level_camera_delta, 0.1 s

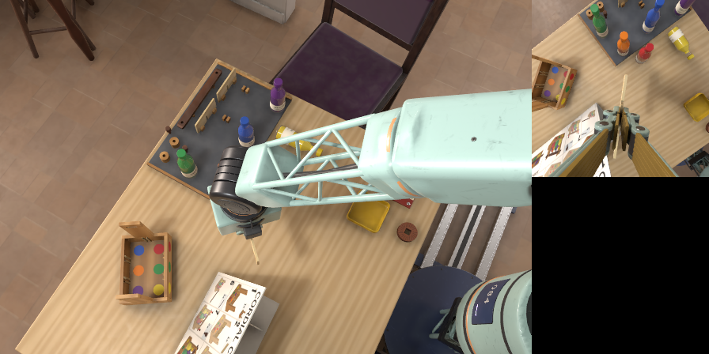R -44 993 230, -1 100 2, 96 1 28, 4. Base. Camera 1276, 0 94 33, 100 0 0

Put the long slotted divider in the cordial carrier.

R464504478499496499496 B500500500
